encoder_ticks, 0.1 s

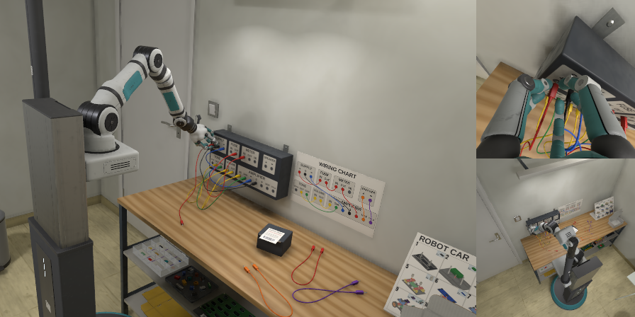R joints -23 51 92 63 -23 65, 784 211 1044, 78 -6 -63, -27 -93 -25, 40, tips 0 -23 146, 21 -7 147, 22 30 152, -7 23 146, -21 -15 144. Torso joints 844. Base. Camera -532 -1284 1688, 68 65 -34, 72 -69 9
1786,2626,3097,2769,1782,2787,40,0,-23,146,21,-7,147,22,30,152,-7,23,146,-21,-15,144,844,0,0,2048

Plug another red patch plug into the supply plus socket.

1785,2626,3098,2770,1786,2787,29,0,-23,146,21,-7,147,10,16,145,-13,18,146,-22,-7,146,844,0,0,2048
